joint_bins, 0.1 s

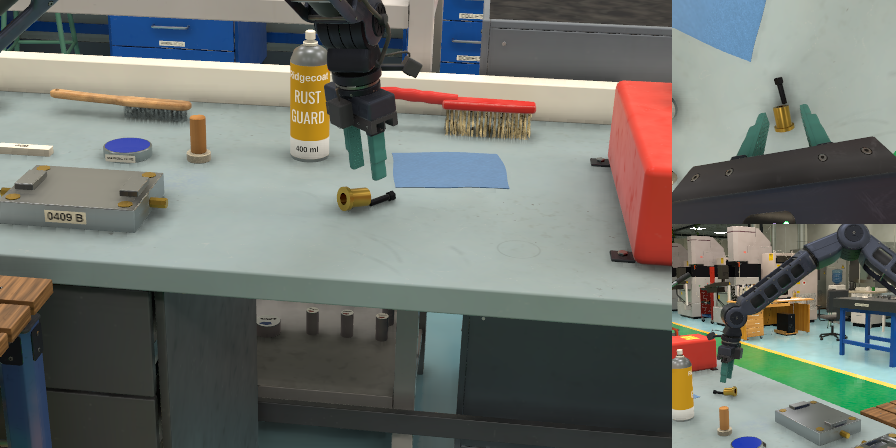R joints -28 47 34 87 -36 47 -148, 688 564 67, 12 11 -99, 67 -74 0, 44. Camera 840 -964 638, -12 91 -40, 99 13 1

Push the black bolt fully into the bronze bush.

127 129 127 126 127 127 128 103
